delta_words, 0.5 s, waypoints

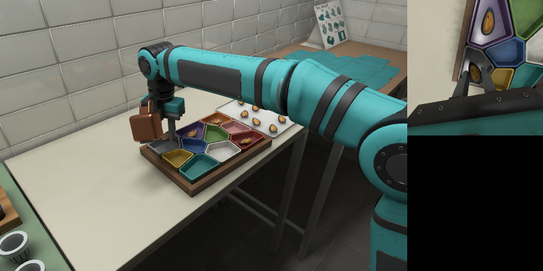R -109 469 684, 1 100 1, 95 0 -31, 28. Camera 539, 0 57 82, 100 0 0

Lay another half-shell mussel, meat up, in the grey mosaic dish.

R left 3 down 5 near 3 tipaway 0 close 3
